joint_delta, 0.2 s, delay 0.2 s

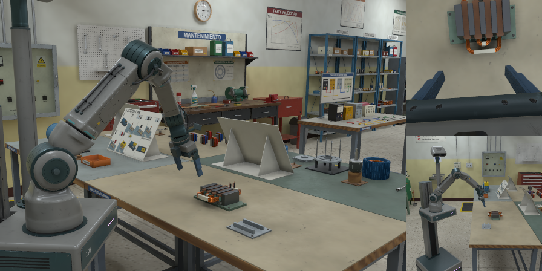R joints -33 39 37 100 -49 37 53, 373 501 1012, 23 23 -94, 71 -71 0, 110. Torso joints 596. Base. Camera 519 -1005 1412, -6 98 -17, 100 6 1

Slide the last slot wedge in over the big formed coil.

R498472488536483467528500 B500500500
